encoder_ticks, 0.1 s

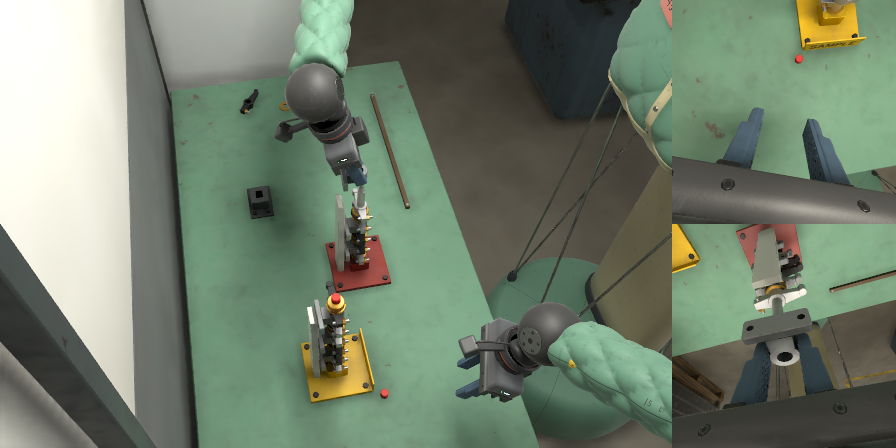R joints 80 30 -89 103 100 -93 -103, 666 -7 1065, -34 2 -94, -6 -100 0, 27. L joints 99 74 -134 133 43 -47 -123, 564 350 940, 39 -15 -91, -35 -94 0, 40. Torso joints 821. Base. Camera 856 728 1981, -12 -56 -82, -98 20 0
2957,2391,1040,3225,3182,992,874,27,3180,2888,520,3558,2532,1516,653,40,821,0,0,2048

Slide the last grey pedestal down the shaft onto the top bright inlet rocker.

2958,2385,1038,3231,3181,983,854,20,3179,2887,521,3558,2532,1516,653,40,821,0,0,2048
